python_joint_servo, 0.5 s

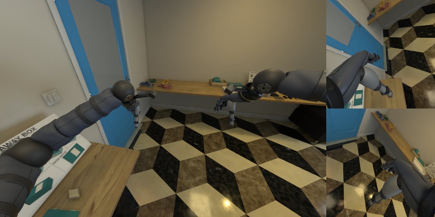R joints -16 120 23 112 96 -53 39, 514 -352 345, 0 0 -100, 100 0 0, 96, tips 15 -12 123, 21 106 124, 4 106 125, -13 107 122, -28 104 102. L joints 82 22 -63 93 49 -97 59, 608 57 302, 0 0 -100, -100 0 0, 96, tips 15 12 123, 21 -106 124, 4 -106 125, -13 -107 122, -28 -104 102. Torso joints 786. Base. Head -8 32. Camera 139 -14 641, 84 -12 -52, -14 -99 0
right.servo_j([-0.274, 2.095, 0.393, 1.954, 1.674, -0.917, 0.684])
right.gripper.move(0.096)
right.move_thumb(0.015, -0.012, 0.123)
right.move_index(0.021, 0.106, 0.124)
right.move_middle(0.004, 0.106, 0.125)
right.move_ring(-0.013, 0.107, 0.122)
right.move_little(-0.028, 0.104, 0.102)
left.servo_j([1.436, 0.378, -1.107, 1.629, 0.860, -1.696, 1.032])
left.gripper.move(0.096)
left.move_thumb(0.015, 0.012, 0.123)
left.move_index(0.021, -0.106, 0.124)
left.move_middle(0.004, -0.106, 0.125)
left.move_ring(-0.013, -0.107, 0.122)
left.move_little(-0.028, -0.104, 0.102)
torso.move(0.786)
base.move(0.000, 0.000, 0.000)
head.move(-0.140, 0.550)

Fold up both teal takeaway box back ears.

right.servo_j([-0.278, 2.099, 0.395, 1.954, 1.674, -0.914, 0.688])
left.servo_j([1.434, 0.381, -1.106, 1.632, 0.860, -1.695, 1.032])
base.move(0.000, 0.000, 0.267)
